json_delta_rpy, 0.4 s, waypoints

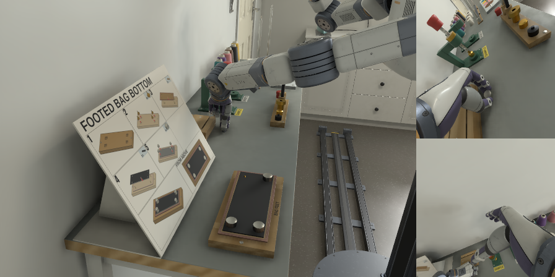R 544 -362 459, 49 66 -57, 75 -65 -11, 96, tips 15 -12 123, 21 106 124, 4 106 125, -13 107 122, -28 104 102. L 585 -108 16, 0 0 -100, 1 100 0, 15, tips 15 -31 124, 24 -61 126, 6 -62 125, -10 -40 62, -21 -39 56. Base. Camera 576 1036 515, 5 -90 -43, -100 -6 2

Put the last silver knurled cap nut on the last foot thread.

{"right": {"position": {"x": 0.2, "y": 0.2, "z": 0.0}, "rotation": {"roll": 0.0, "pitch": 0.0, "yaw": 0.1}}, "left": {"position": {"x": -0.1, "y": -0.1, "z": 7.1}, "grip": 0.00, "thumb": {"thumb_x": 0.7, "thumb_y": -7.2, "thumb_z": -2.0}, "index": {"index_x": -1.0, "index_y": 4.9, "index_z": -1.2}, "middle": {"middle_x": 0.1, "middle_y": 3.7, "middle_z": -1.1}, "ring": {"ring_x": 0.0, "ring_y": 0.1, "ring_z": -4.1}, "little": {"little_x": -0.3, "little_y": -1.1, "little_z": -3.2}}}
